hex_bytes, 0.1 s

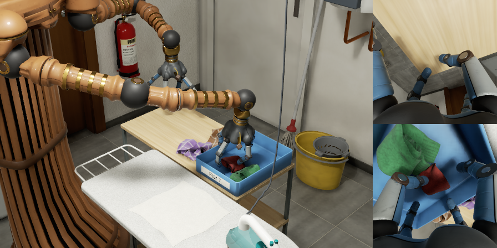R 167 1202 1735, -11 99 13, -65 -17 74, 74, tips 0 -34 179, 77 0 179, 0 60 179, -77 0 179. L -86 1145 2160, 0 100 0, -50 0 -87, 34, tips 0 27 179, 146 0 157, 0 -27 179, -146 0 158. Base. Camera 2124, -1 52 86, 100 2 0

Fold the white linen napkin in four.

8058217AB8008008009DA800800800800800800800800800800800800800800800800800800D31800800800800800800800800800800800800800800800
